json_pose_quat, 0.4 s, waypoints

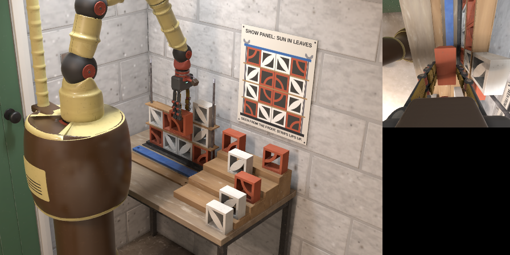R 552 24 314, 0 -1 -100, 100 7 0, 48. Base. Camera -917 -1638 1255, 61 67 -41, 74 -67 1
{"arm": {"position": [0.552, 0.024, 0.314], "rotation": [0.003, 0.681, 0.732, -0.005], "gripper": 0.048}, "base": [0.000, 0.000, 0.000]}

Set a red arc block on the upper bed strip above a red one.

{"arm": {"position": [0.610, 0.119, 0.361], "rotation": [-0.001, 0.678, 0.735, -0.001], "gripper": 0.038}}
